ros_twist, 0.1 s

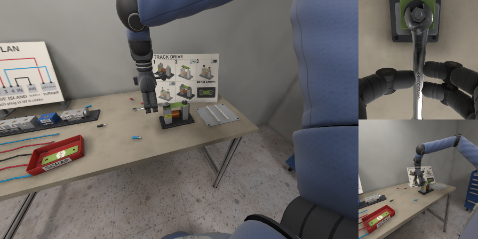R 624 -11 106, -5 0 -100, -100 0 5, 7, tips 0 -15 158, 15 14 160, -15 15 160. Base. Head -14 40. Camera 137 -24 433, 74 -18 -64, -24 -97 0

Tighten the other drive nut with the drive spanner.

twist: {linear: {x: 0.027, y: 0.002, z: -0.003}, angular: {x: 0.01, y: -0.01, z: -0.33}}
gripper: {position: 0.000}
thumb: {thumb_x: 0.000, thumb_y: 0.000, thumb_z: 0.000}
index: {index_x: 0.000, index_y: 0.000, index_z: 0.000}
middle: {middle_x: 0.000, middle_y: 0.000, middle_z: 0.000}
cmd_vel: {linear: {x: 0.000, y: 0.000}, angular: {z: 0.00}}
head: {pan: 0.00, tilt: 0.00}
